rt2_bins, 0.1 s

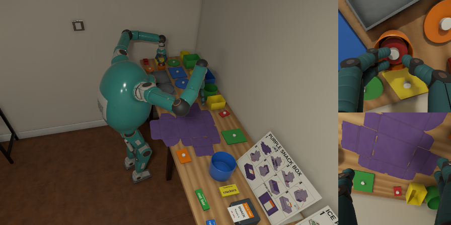R 301 -377 303, 0 0 -100, 0 100 0, 126, tips 0 -75 146, 12 74 147, -12 74 147. L 481 400 74, 1 0 -100, -71 71 -1, 18, tips 0 20 145, 12 -14 146, -12 -16 146. Base. Camera -465 -1242 1241, 40 60 -69, 86 -50 5

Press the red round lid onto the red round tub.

0 128 128 128 128 128 128 0 128 128 128 128 128 128 128 128 128 117 130 131 128 128 128 165 128 128 128 128 127 128 128 127 128 128 128 128
